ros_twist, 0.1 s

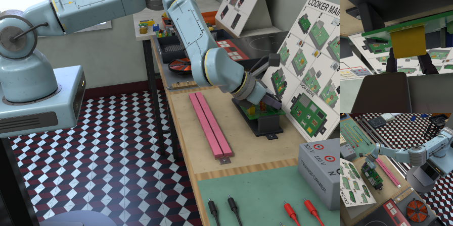R 695 -235 71, 80 0 -60, 0 100 1, 37. Camera 383 -993 469, 6 89 -45, 99 -12 -10

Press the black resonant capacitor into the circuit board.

twist: {linear: {x: 0.001, y: -0.001, z: -0.017}, angular: {x: 0.00, y: 0.00, z: 0.00}}
gripper: {position: 0.000}
